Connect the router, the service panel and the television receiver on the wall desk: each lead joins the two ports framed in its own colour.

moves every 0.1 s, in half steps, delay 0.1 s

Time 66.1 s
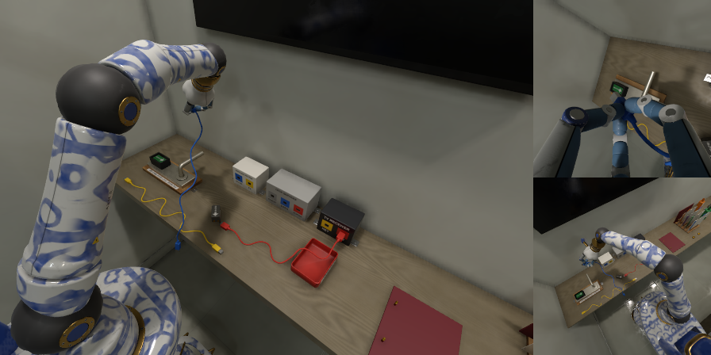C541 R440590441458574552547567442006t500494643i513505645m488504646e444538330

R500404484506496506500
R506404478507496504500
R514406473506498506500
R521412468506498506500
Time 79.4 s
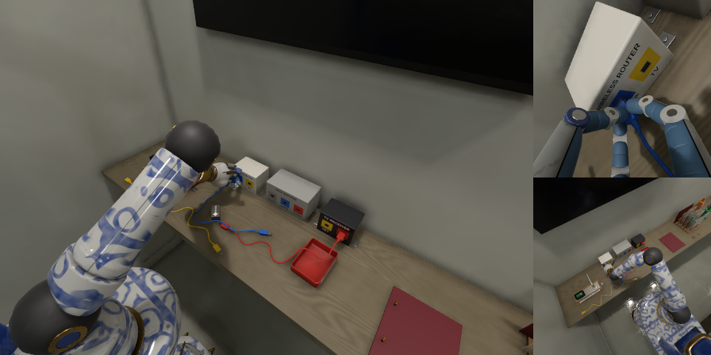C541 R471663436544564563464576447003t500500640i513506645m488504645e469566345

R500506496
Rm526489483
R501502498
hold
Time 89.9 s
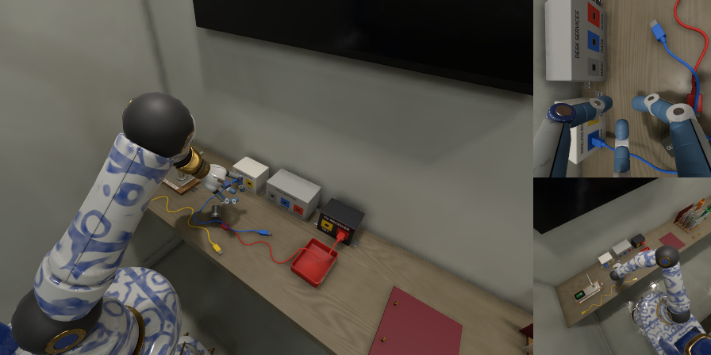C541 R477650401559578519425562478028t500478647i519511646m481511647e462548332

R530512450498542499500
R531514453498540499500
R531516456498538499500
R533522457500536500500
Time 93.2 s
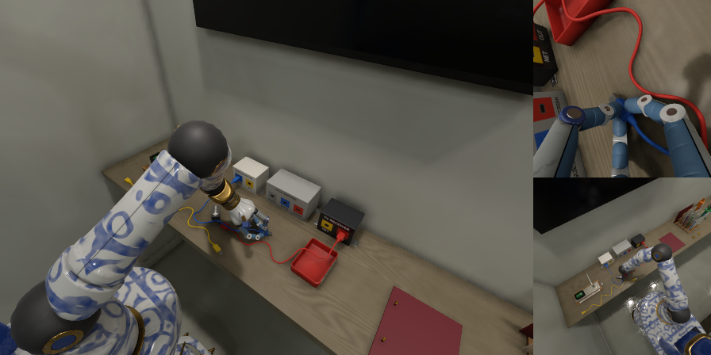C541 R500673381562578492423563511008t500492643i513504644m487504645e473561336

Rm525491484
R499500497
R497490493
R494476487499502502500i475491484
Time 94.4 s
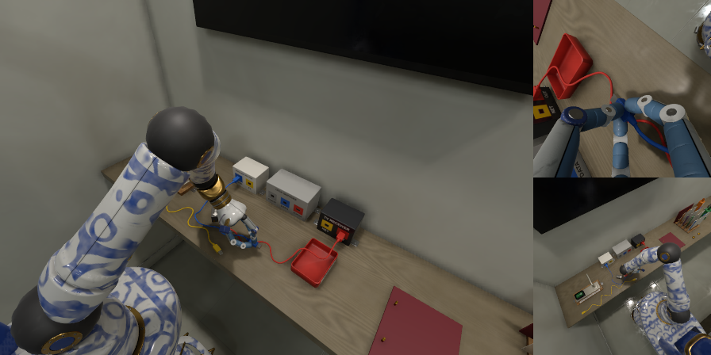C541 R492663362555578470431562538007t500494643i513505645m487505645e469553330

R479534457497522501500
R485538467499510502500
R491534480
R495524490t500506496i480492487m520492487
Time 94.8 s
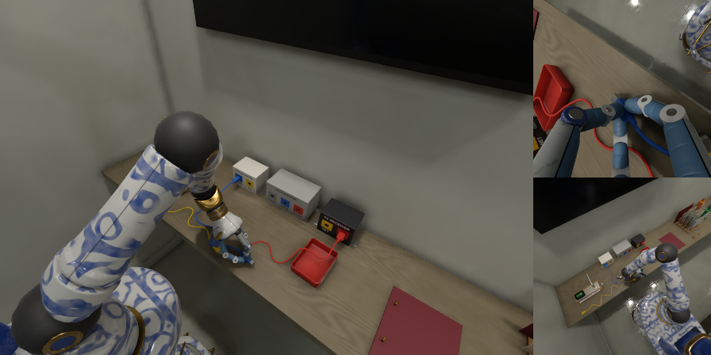C541 R488670354550578463437562547007t500494643i513505645m487505645e471555332

R498514496t500502499i492498497m508498497
Rt500499500i500501500m500501500
Rt500499500i501501500m499501500
Rt500498500i501501499m499501499
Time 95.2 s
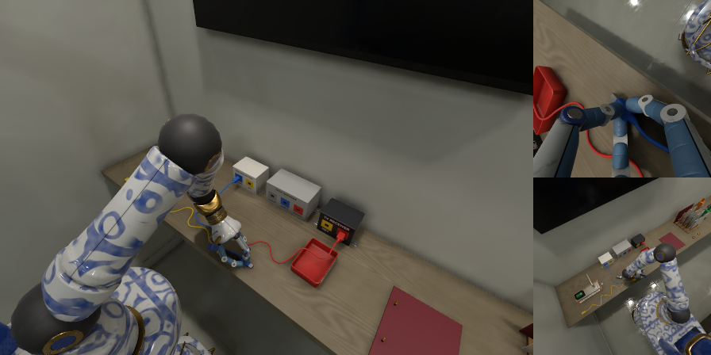C541 R487673353550578463437562547010t500492643i515506646m486506646e472557333

Rt500498500i501501499m499501499
Rt500492501i504502500m496503500
Rt500488503i504504501m496504501
hold
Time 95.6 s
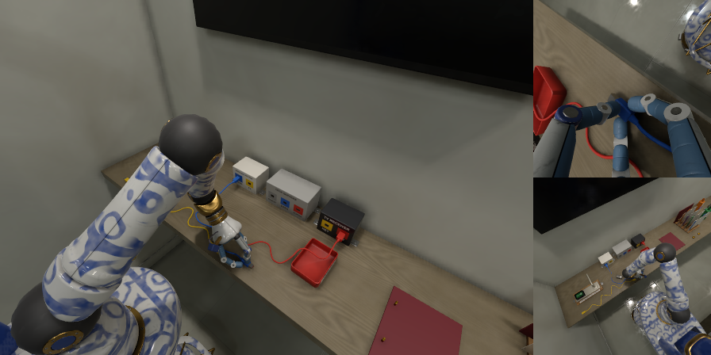C541 R487673353550578463437562547018t500487644i517507645m483507645e472557333

Ri502504502m497504502
Rt500498501i502504502m497504502
Ri502505502m497505502
Rt500499501i503505502m497505502
Ri503506502m497505502
Ri504506502m496506502
R499498502t500498500i506508502m494507502
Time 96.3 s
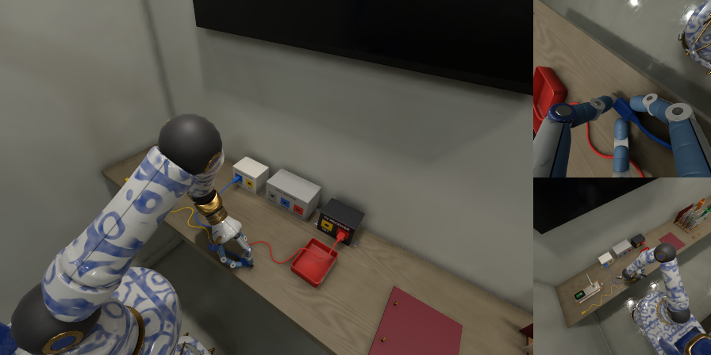C541 R487672353550578463437562547025t500478647i518509646m482509646e472557333

R491482507500496500500i507508502m493508502
R485462514502490501500t500498500i507508502m493508502e485474486
R475450530502478501500i502501501m499501501e478466482
R471448545502468504500i497496500m502497500
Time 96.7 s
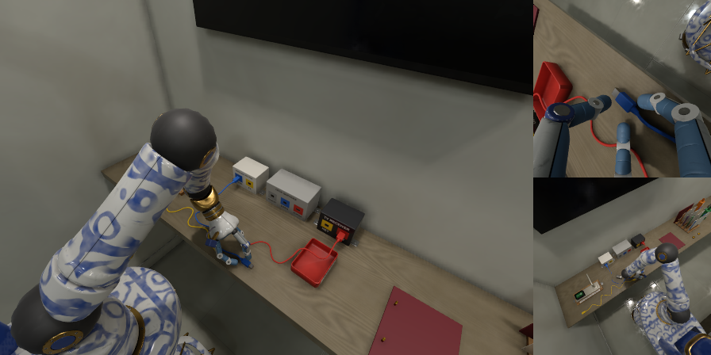C541 R485667355552579466435562544039t500476647i525517648m476517648e470554332

R473464554503462507500i496495499m503496499
R480478553504462509500
R486488547502462508500
R490492540503462507500
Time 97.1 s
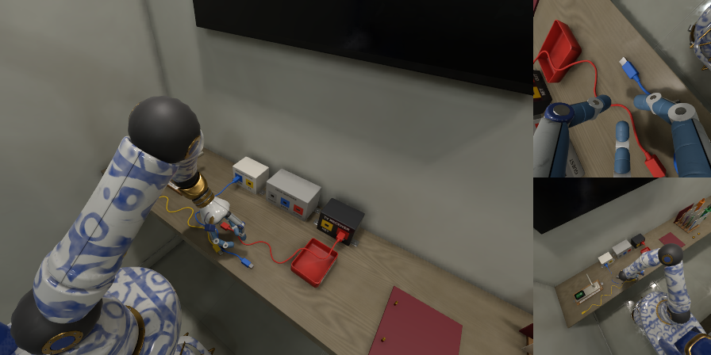C541 R480661366555582481422558526033t500476647i521512647m478513647e465548329

R493494531503460507500m501499500
R496494526503460507500
R497494521501460505500
R499494518500462504500e504488474
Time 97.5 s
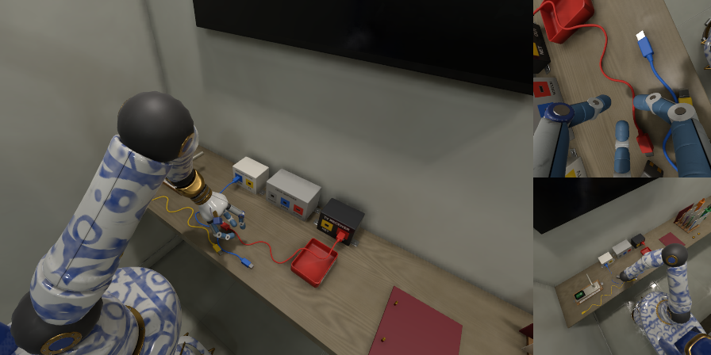C541 R478659373554584498416554503032t500476647i521512647m479512647e464546326

R501494514500462504500
R502492513500460504500
R501492510501460503500
R503492511501460503500
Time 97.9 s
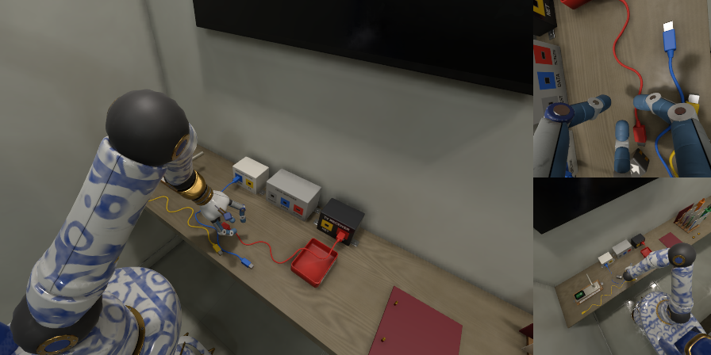C541 R478658377550586512417551478032t500476647i521512647m479512647e464543320

R505492508501462503500
R504492505501462503500
R505492503500460500500
R505490503500460500500
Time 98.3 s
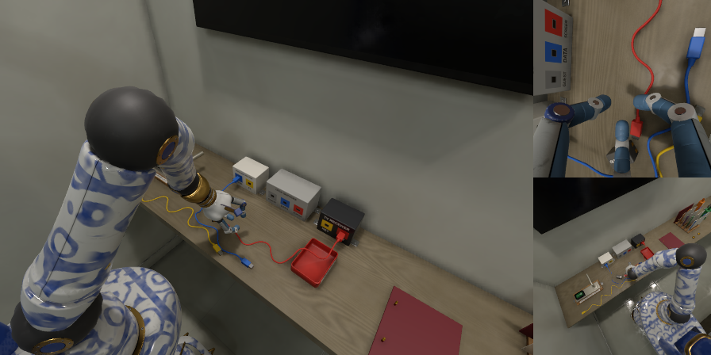C541 R479657379543586526426550456032t500476647i521512647m479512647e463539314

R505490503500460500500e499490467
R506490501502462501500
R506492501502462501500
R504492500500460500500
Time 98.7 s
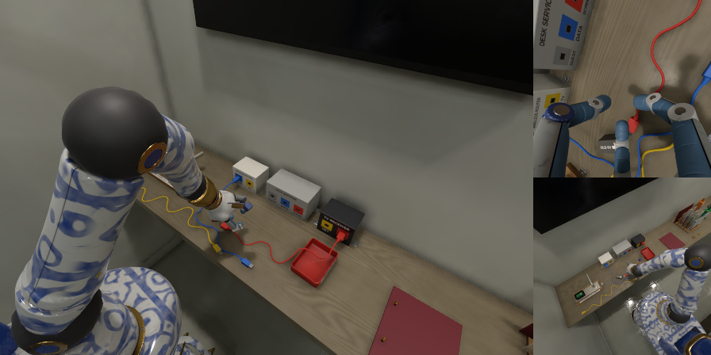C541 R479655380534586537441550437032t500476647i521512647m479512647e462537307

R505494499501460498500
R505496499503460499500
R504498498503460499500
R503496499505462499500
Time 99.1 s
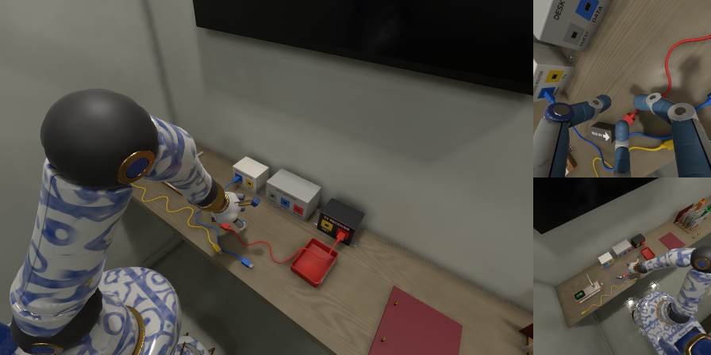C541 R480654380522586546462551423032t500476647i521512647m479512647e461536302

R504496500505462499500
R505498499504460500500
R504498500503460499500
R503498499503462499500
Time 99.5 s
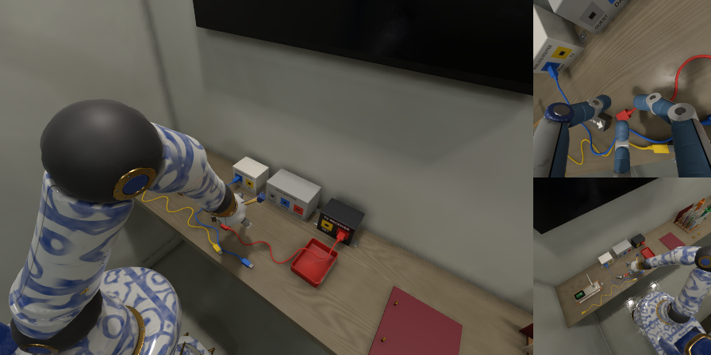C541 R480654380509585553486553417032t500476647i521512647m479512647e464536298

R503500499504460500500
R504500500504460500500
R504498500504462500500
R502498501504462500500
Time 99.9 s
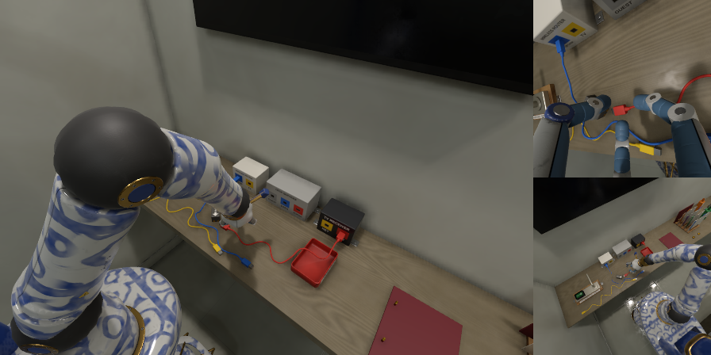C541 R480653380493583555510556417032t500476647i521512647m479512647e466538298

R504498500504460500500
R505500499503460502500
R504500500503462502500
R503498502503462502500
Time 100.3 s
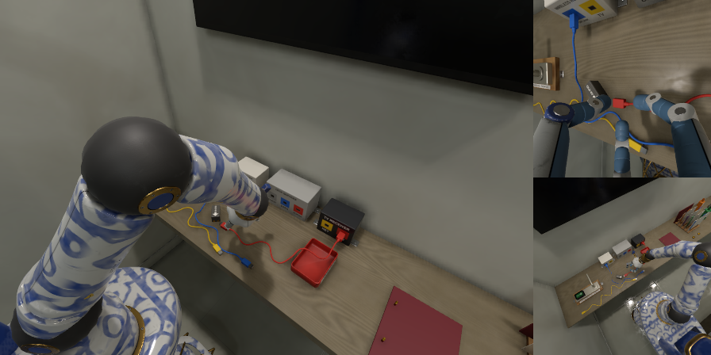C541 R481653380477581553532558425032t500476647i521512647m479512647e470541298

R503498502503460502500
R502498501503460502500
R501498503503462502500
R498500503502462501500
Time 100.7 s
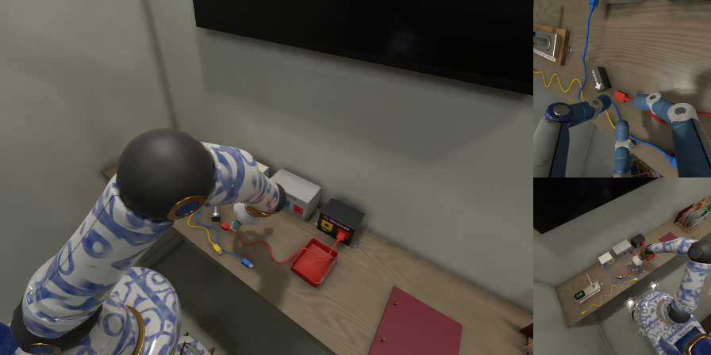C541 R481652380461580547551560438032t500476647i521512647m479512647e475545300

R487514506502466501500
R477528507502474501500
R483522506502486501500
R493508503500494500500
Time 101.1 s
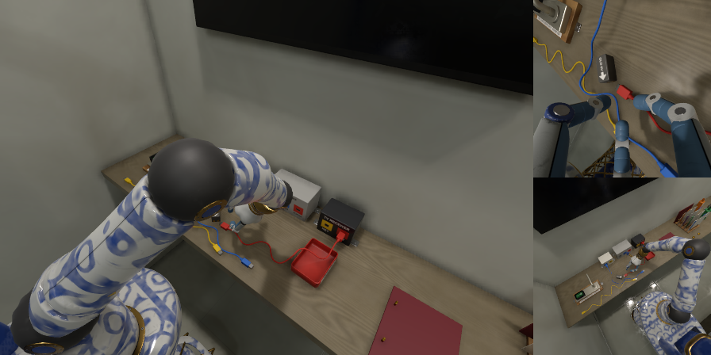C541 R477656381451579538562562452032t500476647i521512647m479512647e480550304

hold
R500500500
R497502501
R489514503
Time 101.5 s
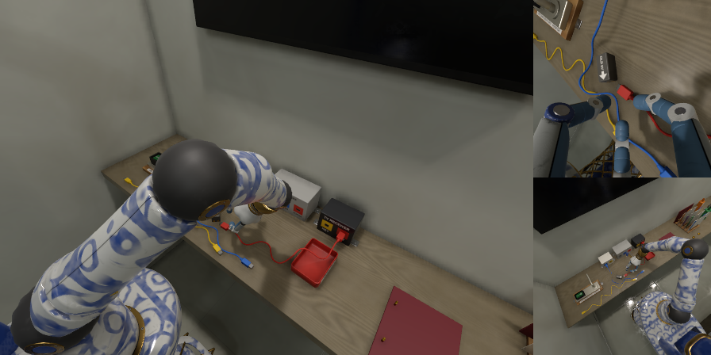C541 R477656381451579537563562452032t500476647i521512647m479512647e481551305

R481524505500498500500
R484520504
hold
hold
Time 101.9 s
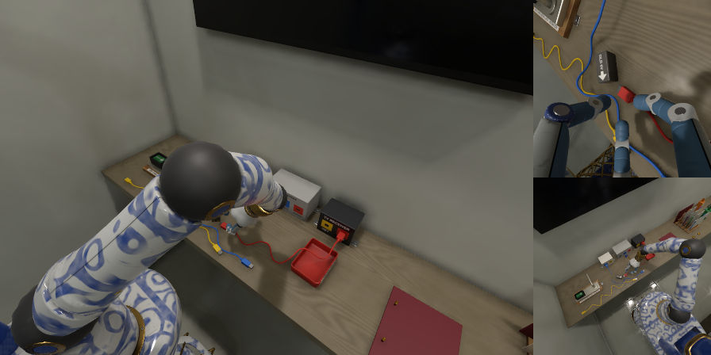C541 R474660382450579537563562453032t500476647i521512647m479512647e482553307

hold
R492516505500494500500
R485534510500490500500
R478544513500490500500
R477544514500494500500
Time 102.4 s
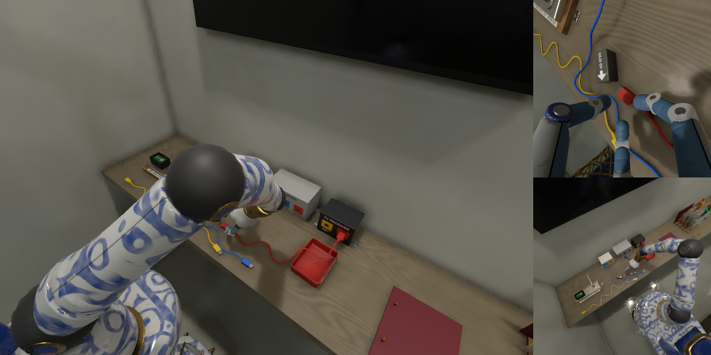C541 R473663382449579535565562455032t500476647i521512647m479512647e483555309

R479538511
R486530508
R491518504e511516502
R495510504
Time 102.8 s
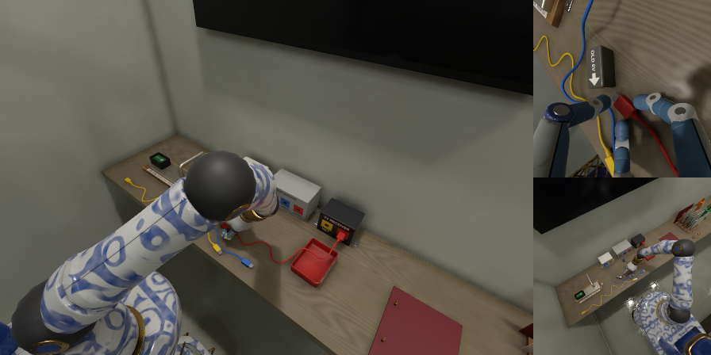C541 R468671385448579533566562457032t500476647i521512647m479512647e486561313

R496506502
Ri501502501m499503501
Ri501503501
Rt500506500i496500501m503500501
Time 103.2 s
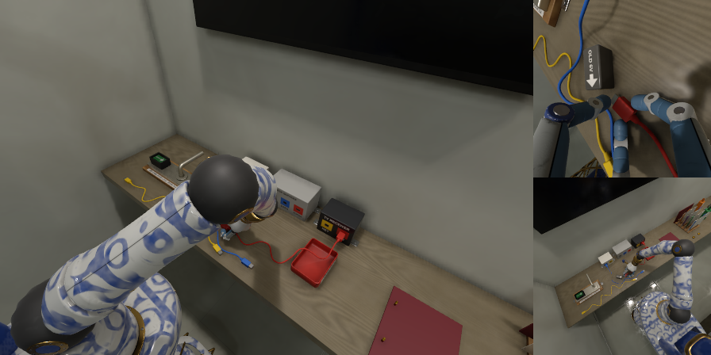C541 R468672385448579533566562457029t500476647i520510646m480509646e487562313

hold
Rt500506500i496500501m504500501
Rt500506500i496499501m504500501
Rt500506499i500502500m500502500
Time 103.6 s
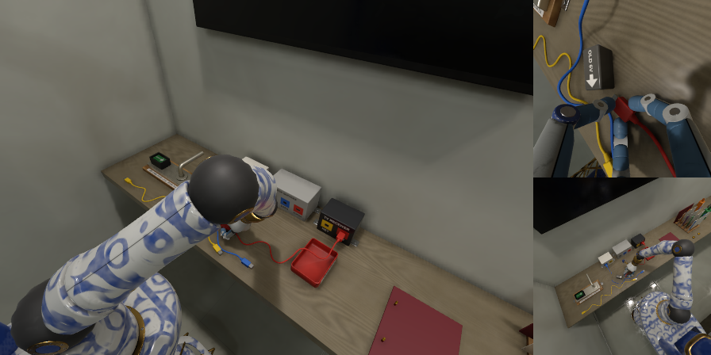C541 R468672385448579533566562457020t500483647i517508647m483507646e487562313

Rt500506500
Rt500502499i496500499m504500499
Rt500507496i487495495m512495495
Rt500513491i478490488m522490488
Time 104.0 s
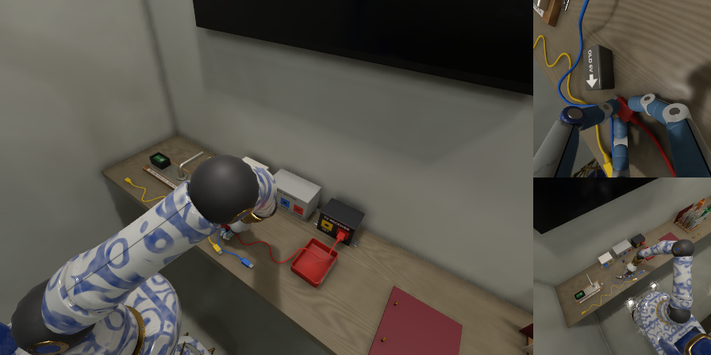C541 R468673385448579533566562457015t500489646i516507646m484507646e487562313

Rt500517489i472487482m527487482
Rt500514491m527488482
Rt500511494m527490483
Ri472490482m528490482
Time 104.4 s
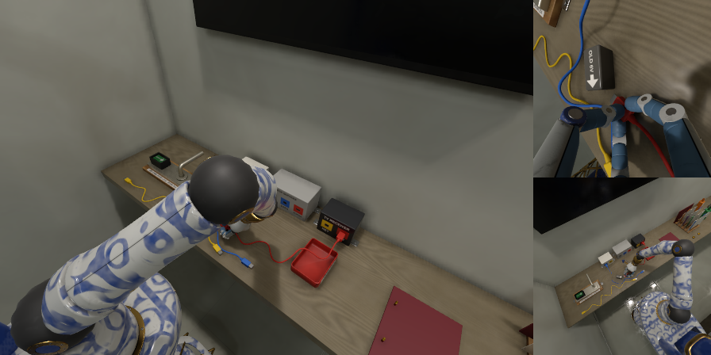C541 R468672385448579534566562457008t500495642i515504646m485504645e487562313

Rt500509495
hold
R500496500
R499484495
R502464489500502500500t500508496i471491481m529491481
R509444485500508500500t500507497
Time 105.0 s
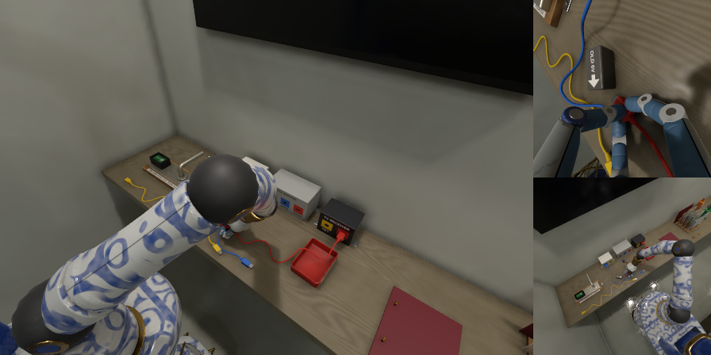C541 R468671385448579533566562457007t500496641i515504646m485504645e487561312

R519438484500518500500
R524446484500528500500t500506497m530491481
R527456486500534500500i470491481m530492481
R529466490500538500500
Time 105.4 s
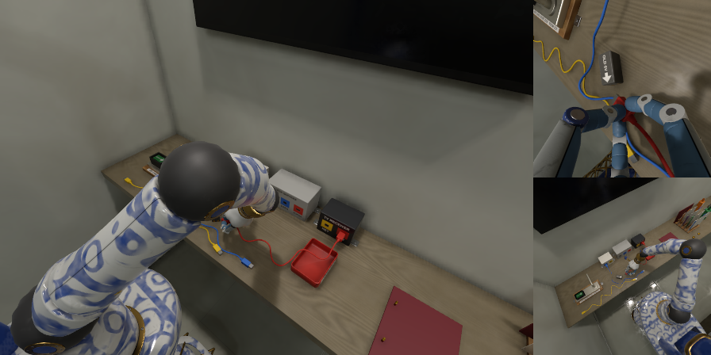C541 R471660382453579540561562450007t500496642i515504646m485505645e481551305

R528474491500538500500
R531478491501538503500t500505498i469491480
R533480492501538503500
R535484493500538500500
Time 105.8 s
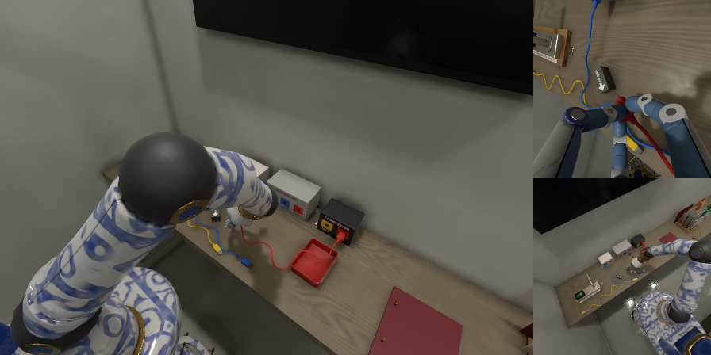C541 R477654380465579551544562435007t500496642i515505646m485505646e476545299

R536488494500538500500
R538490495500538500500t500503498i469492479m531492480
R540494496500538500500
R542498497501538498500
